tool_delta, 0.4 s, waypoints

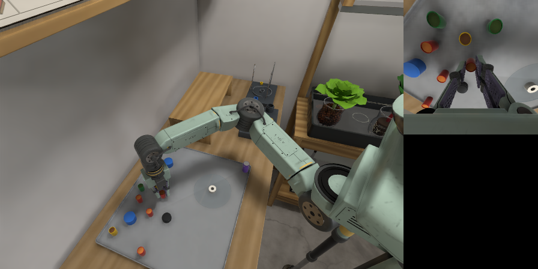R -175 714 405, -1 100 0, 84 1 54, 20. Base. Camera 762, -2 71 70, 100 3 0

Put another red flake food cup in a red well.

R504549420499500511496 B500500500
